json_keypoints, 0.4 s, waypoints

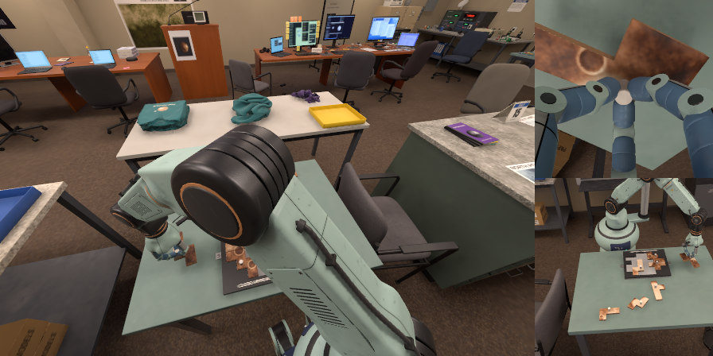R 382 371 72, 0 1 -100, -100 5 0, 6, tips 0 -12 146, 10 6 145, -8 5 145. Base. Camera 49 180 663, 65 -26 -71, -37 -93 0
{"arm": {"points": [381.6, 369.9, 192.4, 394.8, 370.0, 72.5, 369.1, 371.2, 72.4], "thumb": [0.0, -11.8, 145.6], "index": [10.0, 6.0, 145.5], "middle": [-8.0, 4.6, 145.1]}, "base": [0.0, 0.0, 0.000]}

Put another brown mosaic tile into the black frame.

{"arm": {"points": [355.8, 299.3, 209.7, 365.6, 292.8, 89.6, 343.3, 305.5, 89.9], "thumb": [0.0, 4.9, 135.7], "index": [-11.0, -8.0, 130.5], "middle": [12.3, -7.2, 130.4]}, "base": [0.0, 0.2, 0.000]}
